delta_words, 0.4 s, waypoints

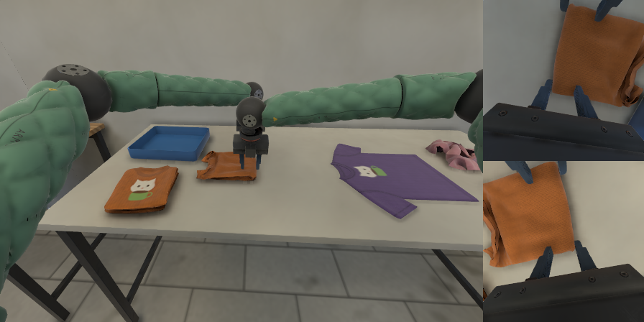R 30 380 576, 1 98 21, 100 0 -4, 43. L 36 379 706, -1 99 -17, -100 0 4, 43. Base. Camera 442, 0 53 85, 100 0 0

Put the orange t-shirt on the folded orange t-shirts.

R right 3 down 33 away 4 tipaway 0 L right 3 down 34 near 1 B500500500
